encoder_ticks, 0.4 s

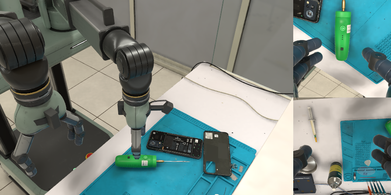R joints 12 108 175 0 -108 -102, 603 -293 204, 0 0 -100, 0 100 0, 88, tips 0 -53 146, 12 52 147, -12 52 147. L joints -24 97 248 0 -97 152, 656 -102 99, 0 0 -100, 62 -79 0, 57, tips 0 38 145, 12 -37 147, -12 -37 147. Torso joints 506. Camera 965 -451 648, -47 59 -65, 78 63 0
2190,3275,175,2048,820,882,88,0,-53,146,12,52,147,-12,52,147,1773,3148,248,2049,949,3779,57,0,38,145,12,-37,147,-12,-37,147,506

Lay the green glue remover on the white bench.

2190,3275,175,2048,821,882,88,0,-53,146,12,52,147,-12,52,147,1767,3089,240,2049,1006,3813,58,0,38,145,12,-37,146,-12,-37,146,506
